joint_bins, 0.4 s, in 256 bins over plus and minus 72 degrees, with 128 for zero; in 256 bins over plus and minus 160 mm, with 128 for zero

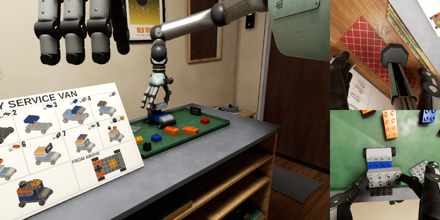R joints 70 75 -83 86 -75 -3 52, 481 -542 115, 2 3 -100, 67 74 4, 57, tips 0 -39 145, 23 85 143, 0 35 146, -23 80 144. L joints 142 45 -122 126 -75 32 -104, 438 208 395, 0 0 -100, 0 -100 0, 126, tips 0 76 145, 23 -74 147, 0 -74 147, -23 -74 147. Torso joints 881. Base. Camera 339 474 397, 11 -95 -29, -99 -10 -4

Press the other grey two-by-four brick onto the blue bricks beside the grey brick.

129 125 127 117 129 129 124 85 128 128 128 128 128 128 128 128 128 128 128 128 128 128 128 128 128 128 128 255 128 128 128 128 128 128 128 128 128 128 128 128 128 128 128 128
